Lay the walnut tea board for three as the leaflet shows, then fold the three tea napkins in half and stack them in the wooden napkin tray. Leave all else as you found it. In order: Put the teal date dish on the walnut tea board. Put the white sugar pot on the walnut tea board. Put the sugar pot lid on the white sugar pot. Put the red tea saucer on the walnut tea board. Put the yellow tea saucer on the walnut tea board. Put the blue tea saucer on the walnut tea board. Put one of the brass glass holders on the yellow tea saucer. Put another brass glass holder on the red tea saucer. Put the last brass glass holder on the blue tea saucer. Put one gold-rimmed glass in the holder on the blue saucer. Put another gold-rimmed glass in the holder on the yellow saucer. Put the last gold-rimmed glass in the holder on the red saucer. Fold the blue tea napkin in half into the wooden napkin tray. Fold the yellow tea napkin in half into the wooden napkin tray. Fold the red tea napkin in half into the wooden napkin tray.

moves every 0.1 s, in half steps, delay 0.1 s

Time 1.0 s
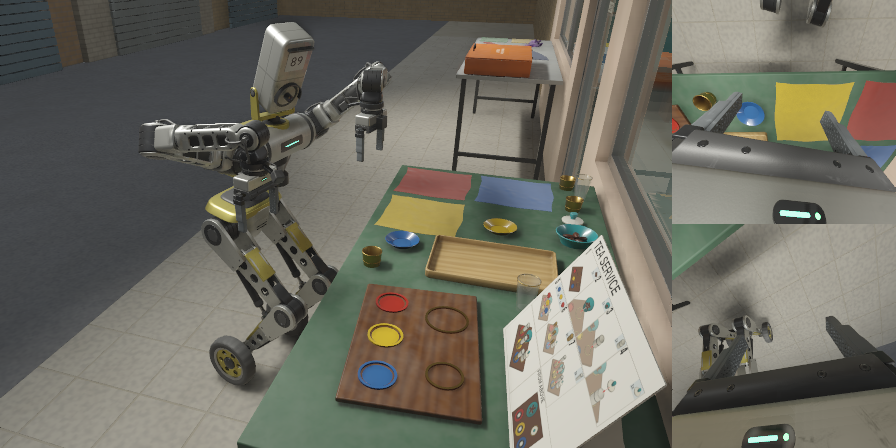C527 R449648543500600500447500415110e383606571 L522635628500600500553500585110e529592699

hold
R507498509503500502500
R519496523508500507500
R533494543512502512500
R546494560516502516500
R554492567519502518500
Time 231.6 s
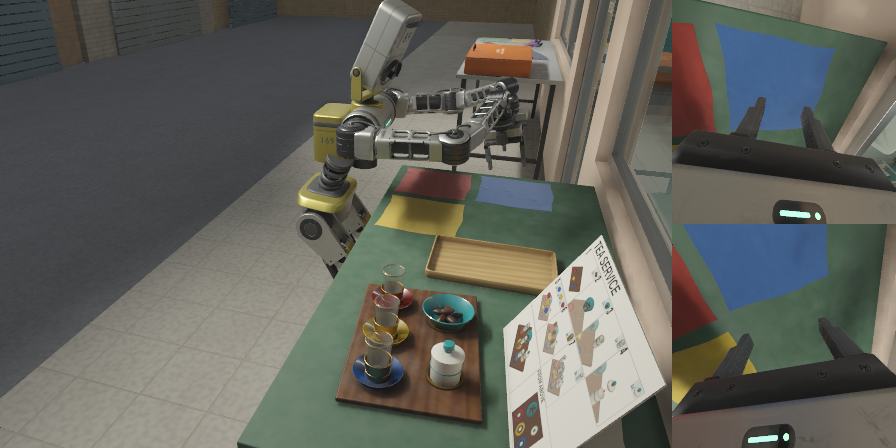C527 R635655652522597490589476462077e579620603 L654655697522597490589476462050e609628760

R524542519505496512480 L519544518505496512500e501514494
R526550520505498515500 L520552521506496513500
R526552520505496515500 L522552522506496513500
R524548519505496512500 L520548521506496513500
R524550519505496512500 L517548522506496513500
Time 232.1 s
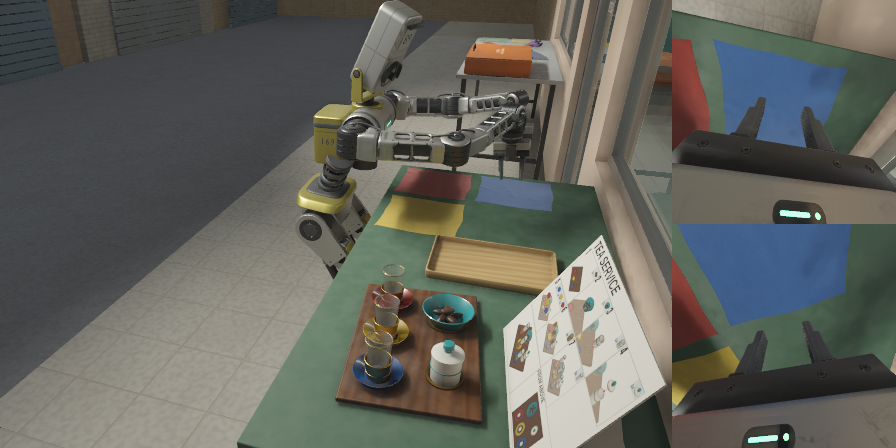C527 R642667658510599496593489465050e581625613 L659667702510599496593489465050e610632759

R525550517506496513500 L518550520505496515500
R522550518506496513500 L515552518504496514500
R514554511 L512554512503498506500
R510554506 L508554507502500501500
R506546501 L503544502
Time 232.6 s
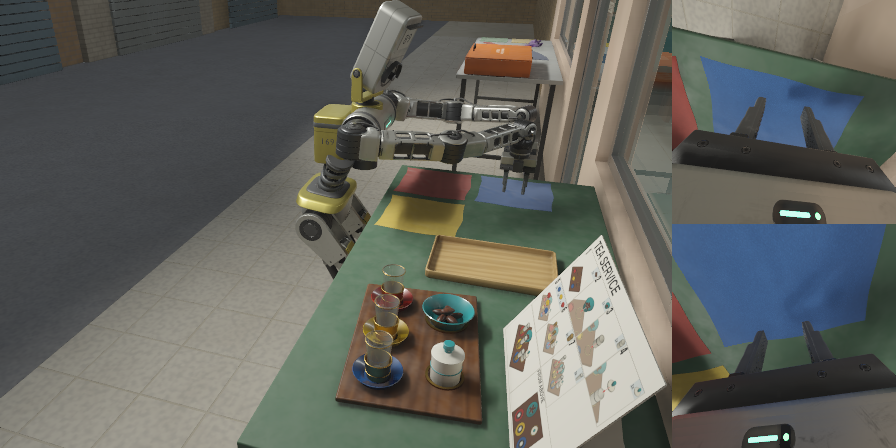C527 R647681662500600500594500467050e582629629 L663682707500600500594500467050e610636755

R502532501500500500500 L502532501
R501516498 L500516500
hold
R500500500
hold
hold
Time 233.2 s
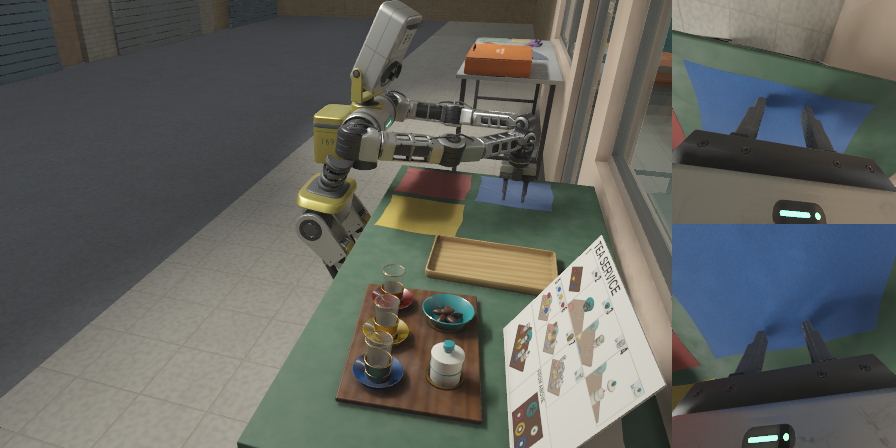C527 R647687662500600500594500467050e582632632 L663687707500600500594500467050e610639755

R500502500 L500502500
R500508500 L500508500
R500512500 L500512500
R500514500 L500512500
R500512500 L500510500
R500510500 L500508500
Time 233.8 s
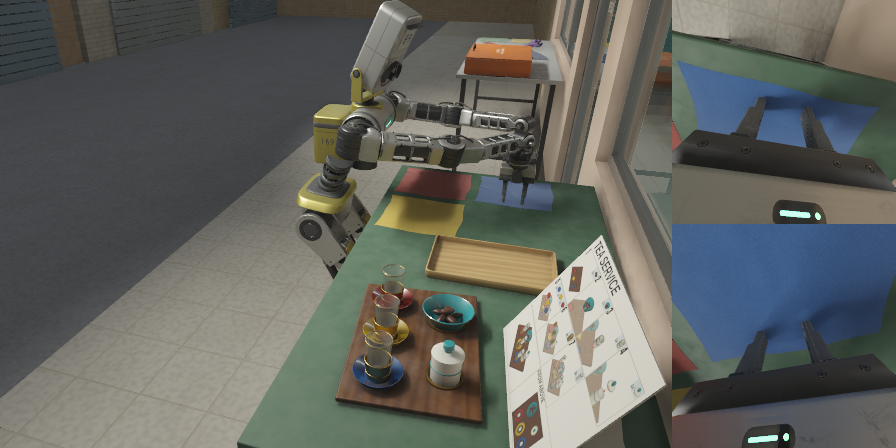C527 R647689662500600500594500467050e582633632 L663689707500600500594500467050e610640755

L500510500
hold
hold
R500508500 L500508500
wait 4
R500508500500500500495 L500506500500500500495
hold
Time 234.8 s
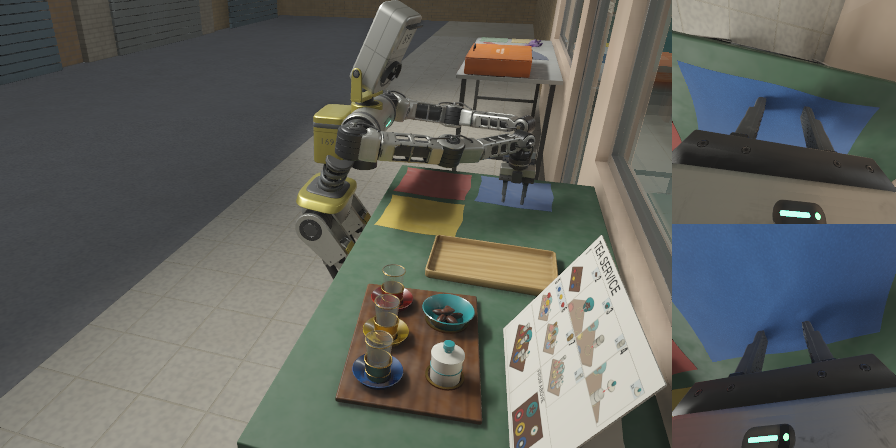C527 R647689662500600500594500467050e582633632 L663689707500600500594500467050e610640755

hold
L502508501
R503508499500500500496 L502508501500500500496
hold
hold
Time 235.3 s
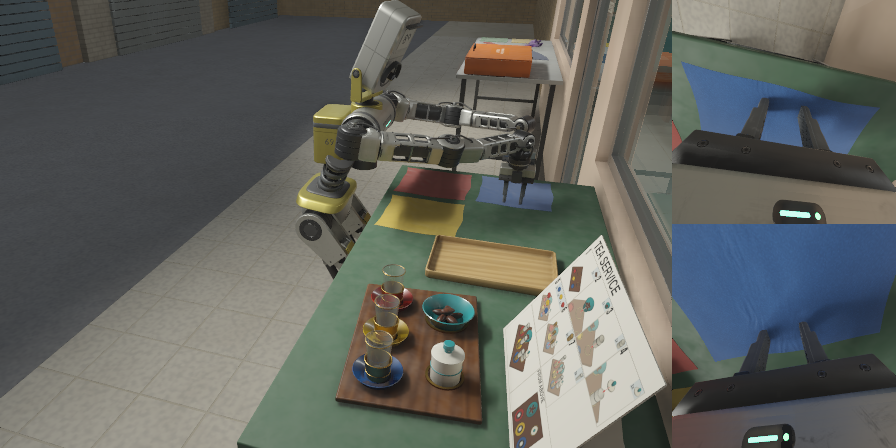C527 R647689662500600500594500467042e582633633 L663689707500600500594500467042e610640755

hold
R503508499500500500495 L502508501500500500495
hold
hold
hold
R500508500500502500496 L502508501500500500496
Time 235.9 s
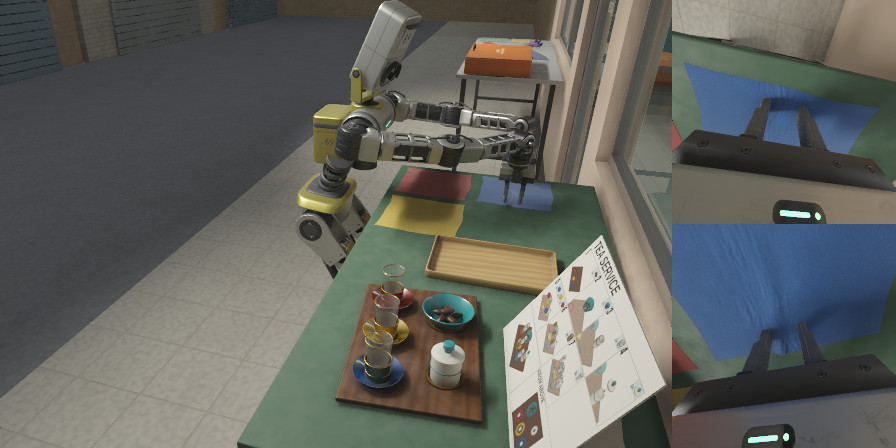C527 R647689662500600500595500467037e582633633 L663689707500600500594500467038e610640755

hold
hold
hold
R503508499500500500496 L502506501500500500495
hold
L502508501
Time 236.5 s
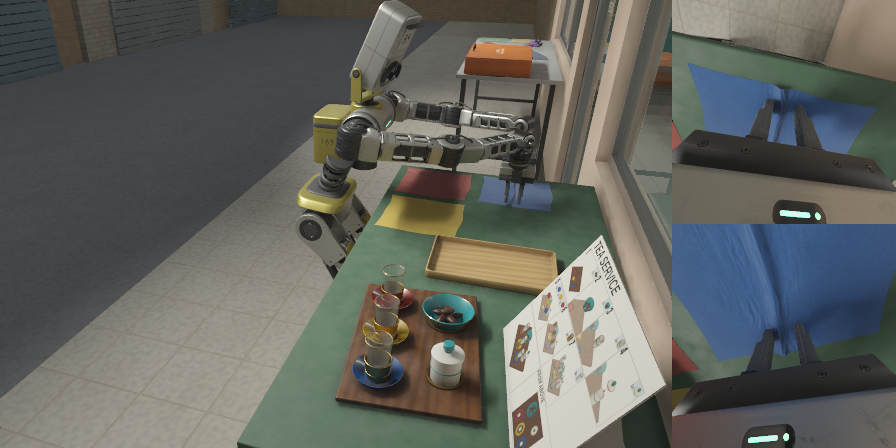C527 R647689662500600500594500467030e582633633 L663689707500600500594500467030e610640755

hold
R501508498500500500495 L502508501500500500495
hold
hold
hold
R503508499500500500496 L502508501500500500496
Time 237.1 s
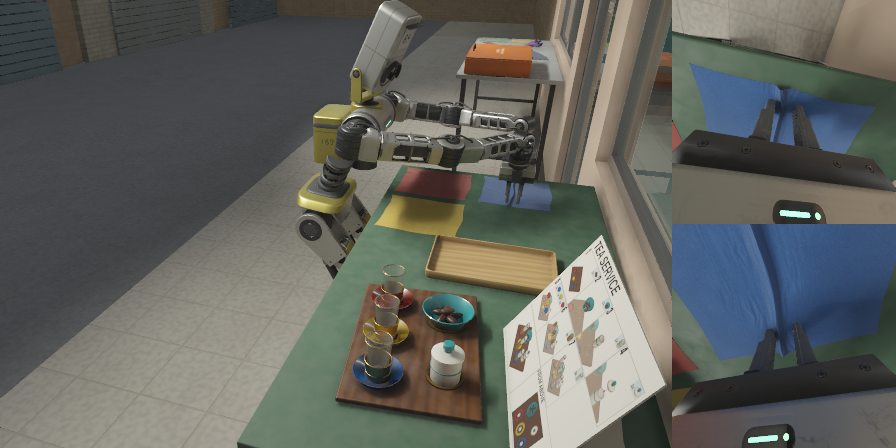C527 R647689662500600500594500467025e582633632 L663689707500600500594500467025e610640755

hold
hold
hold
R501510498500500500496 L500508500500500500495
hold
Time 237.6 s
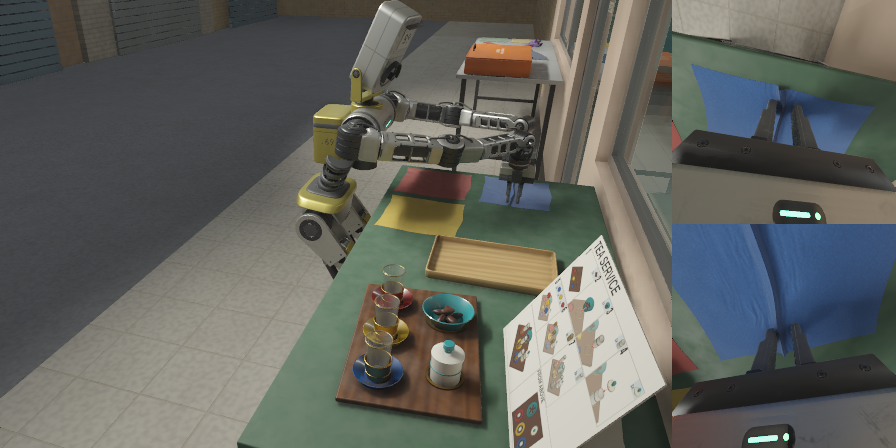C527 R647689662500600500594500467018e582633633 L663689707500600500594500467017e610640755

R501508498
hold
R503508499500500500495 L503508499499500502496
hold
hold
R501510498
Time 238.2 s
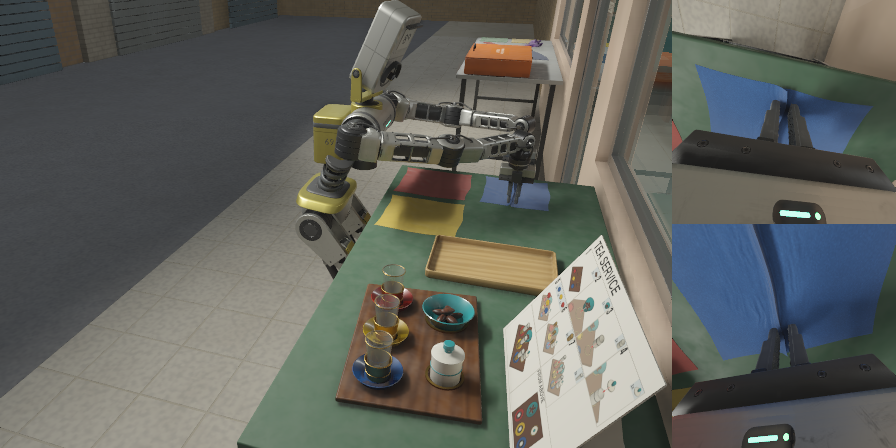C527 R647689662500600500594500467014e582633633 L663689707500600500594500467013e610640755

R501508498500500500496 L500508500500500500497
L500508500500500500506
R503510499
hold
R503508499500500500497 L502508501500500500504
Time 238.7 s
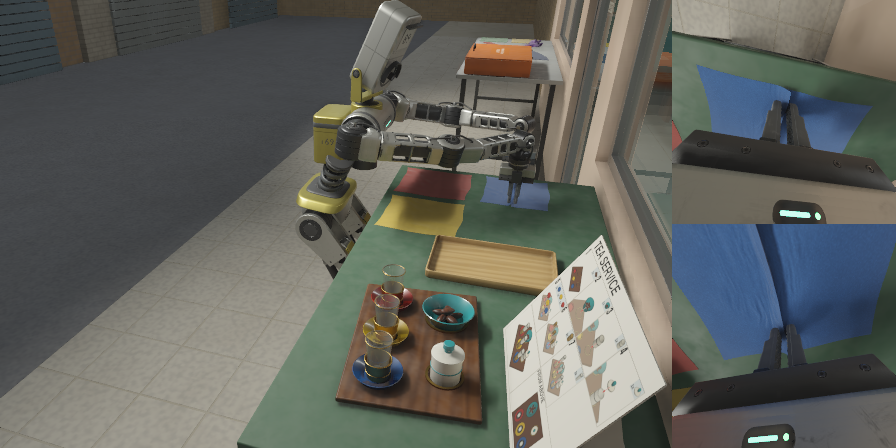C527 R647689662500600500594500467010e582633633 L663689707500600500594500467010e610640755

hold
R504508498500500500503
hold
R503508499500500500495 L503510499500500500490
L503508499
hold
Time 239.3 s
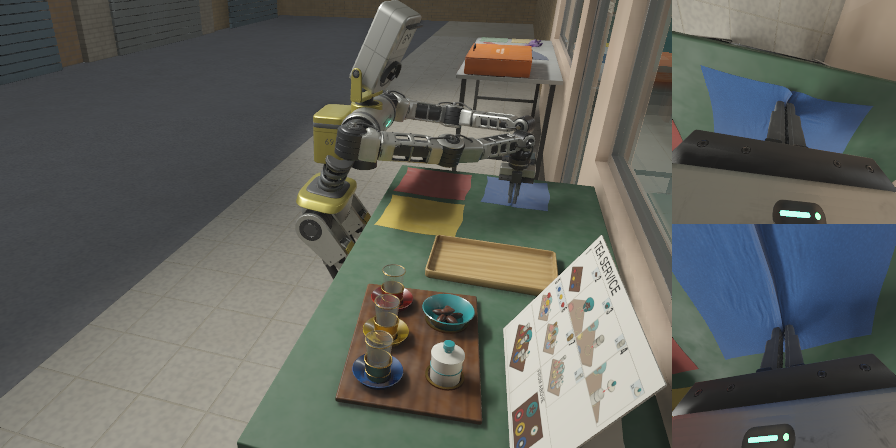C527 R647689662500600500594500467004e582633633 L663689707500600500594500467002e610640755

hold
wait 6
R504498498500502500500 L503498499
R504488498 L503488499
R501472498 L502472501
R497458501499500497500 L499458502
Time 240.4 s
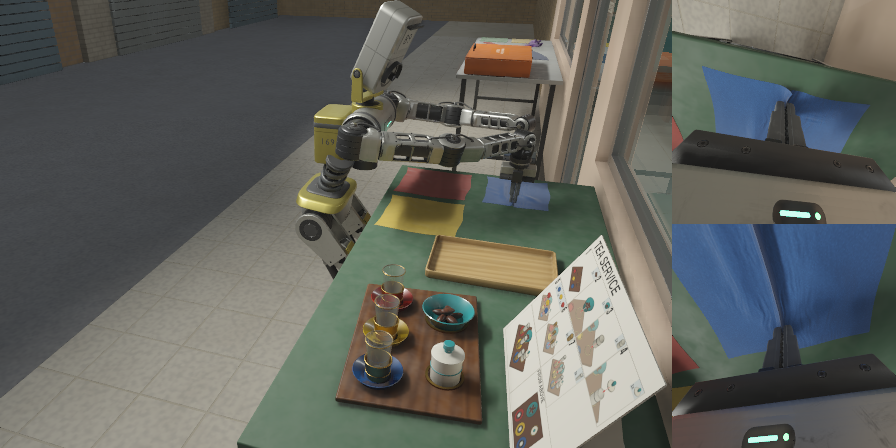C527 R648688662500600500594500466002e582632633 L663688707500600500594500467002e610639755

R496452502499500495500 L497452501499498497500
R495450501499500495500 L497448501497498494500
R494446503498500492500 L494446503496500491500
R494446503495500488500 L494446503497500489500
R494448503494500487500 L492448502495500488500
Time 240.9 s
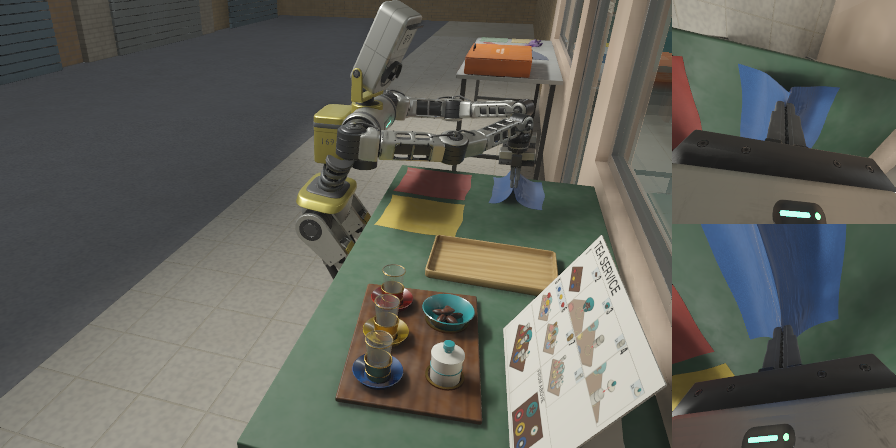C527 R646674663506600498594493467002e582628626 L662674707506600498594494467002e610634758

R494448503495500485500 L492448502495500485500
R492448502495500485500e499476474 L492446502495500485500
R493446500495500485500e497474477 L494448499495502485500
R490450497496506486500e500478481 L500450493493506484500
R487456495497512489500e496480479 L503456488495510485500
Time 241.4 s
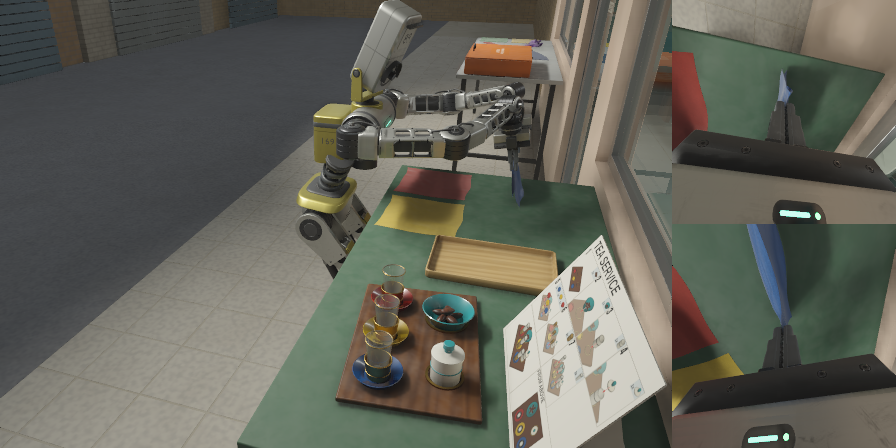C527 R644659663520598493592478467002e582622619 L660659707520598493592479467002e608630764

R482462492497514489500 L506462482496514486500
R479470492496516491500 L507470481496518486500
R479478492497520494500 L508476479497520489500
R478484494499522495500 L507484476498520492500
R478490494502520497500e496488484 L508492475497520494500
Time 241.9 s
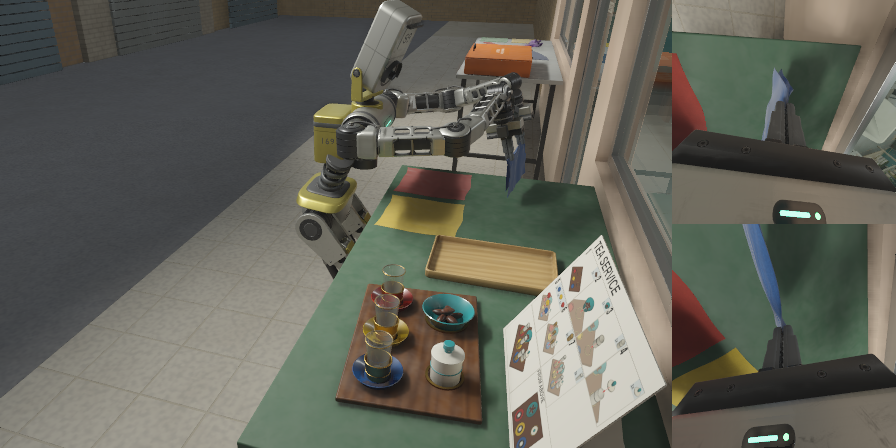C527 R639650661527595486583469453002e581618614 L662650702529595486583467454002e608627764

R478496494501520498500e495478485 L508496475497522494500
R478498494500522500500e494474490 L506498474498522496500
R480498495502522501500e494478490 L507498472499522497500
R481498493502522501500e493474489 L507496472498522496500
R480500495502522501500e493474491 L507498472498520496500
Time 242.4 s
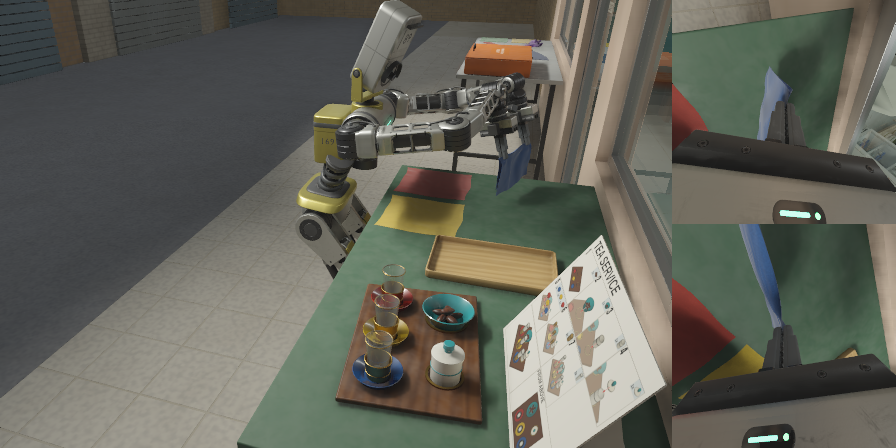C527 R633649659525595482571469437002e580613611 L664649695529593478570463439002e609627761

R483498497501522498500e495476497 L507500472498520496500
R484498495501520498500e495476497 L508498470499522497500
R484498495503520499500e497482498 L508498467499522497500
R486500496503522499500e498492499 L508498467499522497500
R487500499500522500500e496488502 L507500469499522497500
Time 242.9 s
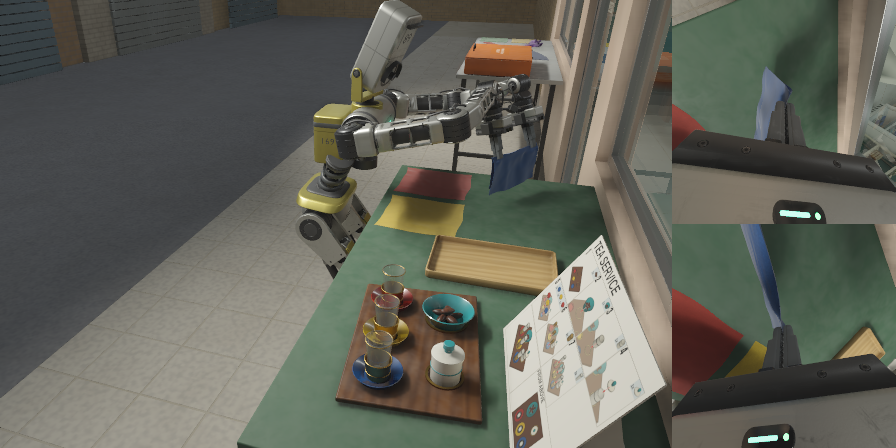C527 R629648658522595479557470424002e579607609 L666648686527592471555460427002e611627756

R487500499500522500500e495480504 L507500469498522496500
R489498498503522499500e496484502 L508500467498522496500
R489500498503522499500 L508500467498522499500
R489500498503522499500 L506500466500520500500
R491500499501520498500e498488503 L506498466498520499500
